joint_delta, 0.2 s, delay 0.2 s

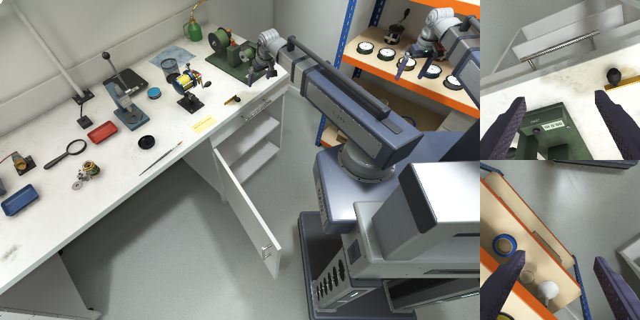R joints 0 50 50 0 -90 0, 550 -170 992, 0 0 -100, 0 100 0, 80. L joints 29 42 68 0 -70 0, 569 455 1006, 30 16 -94, -48 88 0, 80. Torso joints 741. Camera -368 459 1736, 57 8 -81, 2 -100 -9

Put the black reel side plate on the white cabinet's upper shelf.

L603486485505559481500
